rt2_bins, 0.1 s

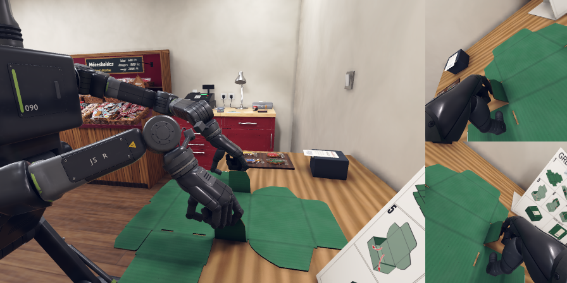R 603 -134 896, -5 6 -100, 100 -7 -5, 26, tips 15 17 107, 17 72 106, 6 44 75, -10 40 66, -21 39 60. L 602 119 898, -5 -6 -100, -100 -8 5, 26, tips 16 -16 107, 17 -72 106, 6 -43 74, -10 -40 66, -21 -39 60. Base. Camera 691 -535 1189, -20 95 -25, 98 20 -2

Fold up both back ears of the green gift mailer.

0 128 133 128 131 125 142 183 128 128 128 128 129 128 128 128 128 128 128 128 128 128 128 128 124 128 126 125 113 184 128 128 128 128 126 129 128 128 128 128 128 128 128 128 128 128 128 128
